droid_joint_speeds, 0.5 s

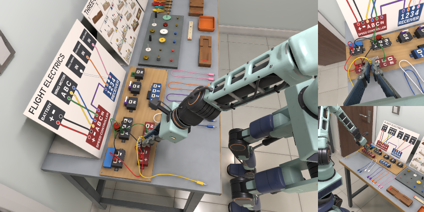R joints -50 39 -36 121 -56 -9 84, 565 138 77, 54 -1 -84, 0 -100 1, 8. Torso joints 358. Base. Camera 478 473 764, 8 -57 -82, -99 -13 -1

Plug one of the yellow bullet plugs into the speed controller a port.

[-0.03, 0.04, -0.02, 0.00, 0.04, -0.02, -0.01, 1.00, 0.000, 0.000, 0.000, 0.000]
